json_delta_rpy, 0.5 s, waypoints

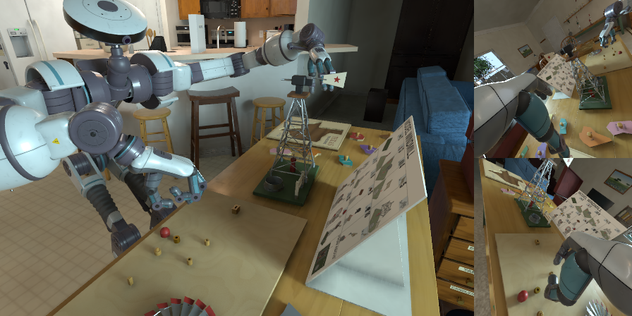R 671 -201 108, 4 4 -100, 63 78 6, 14, tips 24 34 133, 26 82 135, 8 54 92. L 685 527 257, 20 -21 -96, -68 67 -29, 119, tips 21 14 152, 30 -130 154, 6 -130 154. Camera 1108 -537 491, -56 71 -44, 79 61 -2

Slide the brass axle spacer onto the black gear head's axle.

{"right": {"position": {"x": -5.4, "y": -17.2, "z": -84.4}, "rotation": {"roll": 0.0, "pitch": 0.8, "yaw": -2.0}, "thumb": {"thumb_x": -0.1, "thumb_y": 0.3, "thumb_z": 0.0}, "index": {"index_x": 0.0, "index_y": 1.0, "index_z": 0.2}, "middle": {"middle_x": 0.0, "middle_y": 0.1, "middle_z": 0.0}}, "left": {"position": {"x": 0.6, "y": 0.5, "z": -0.7}, "rotation": {"roll": 0.0, "pitch": 0.1, "yaw": 0.0}}}
